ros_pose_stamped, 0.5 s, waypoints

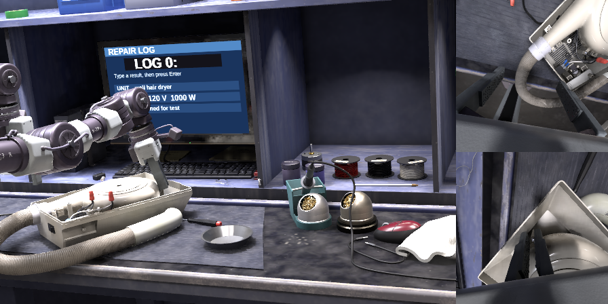R 748 -325 980, 12 -22 -97, -92 -39 -2, 11. L 508 -79 1078, 0 0 -100, 0 -100 0, 104. Camera -829 -1184 1507, 89 38 -24, 37 -92 -10
right_pose: {position: {x: 0.7484, y: -0.3251, z: 0.9804}, orientation: {x: 0.827, y: -0.548, z: 0.111, w: 0.061}}
right_gripper: {position: 0.0110}
left_pose: {position: {x: 0.5077, y: -0.0793, z: 1.0776}, orientation: {x: -1.000, y: 0.000, z: 0.001, w: 0.001}}
left_gripper: {position: 0.1040}

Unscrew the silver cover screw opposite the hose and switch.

right_pose: {position: {x: 0.7485, y: -0.3247, z: 0.9810}, orientation: {x: 0.827, y: -0.548, z: 0.110, w: 0.060}}
right_gripper: {position: 0.0006}
left_pose: {position: {x: 0.5078, y: -0.0793, z: 1.0776}, orientation: {x: -1.000, y: 0.000, z: 0.001, w: 0.001}}
